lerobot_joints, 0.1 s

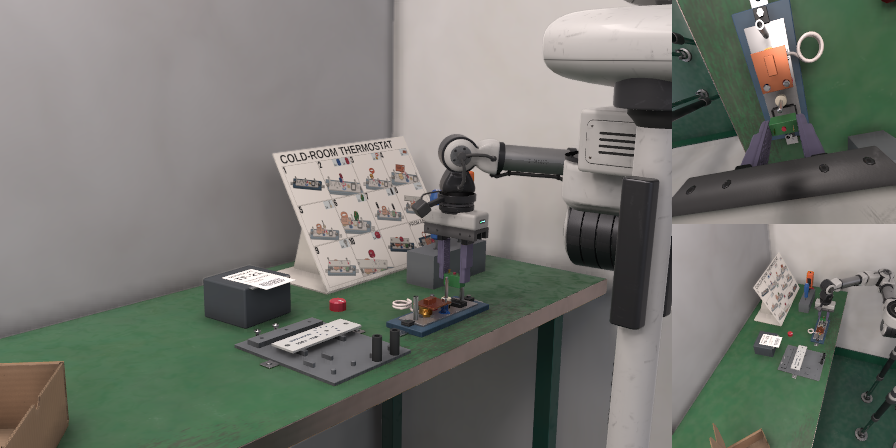R joints 81 94 -81 127 -81 95 -47, 598 -110 875, 0 1 -100, 100 6 0, 35. Torso joints 552. Base. Camera -295 1022 1284, 71 -67 -21, -68 -73 -1
{"j1.pos": 81.4, "j2.pos": 93.7, "j3.pos": -80.8, "j4.pos": 127.4, "j5.pos": -80.7, "j6.pos": 94.7, "j7.pos": -46.9, "grip.pos": 32, "t1.pos": 552.0, "forward.pos": 0.0, "left.pos": 0.0, "turn_left.pos": 0.0}

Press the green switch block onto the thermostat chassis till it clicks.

{"j1.pos": 81.8, "j2.pos": 92.5, "j3.pos": -83.5, "j4.pos": 127.9, "j5.pos": -83.5, "j6.pos": 93.3, "j7.pos": -46.9, "grip.pos": 1, "t1.pos": 552.0, "forward.pos": 0.0, "left.pos": 0.0, "turn_left.pos": 0.0}
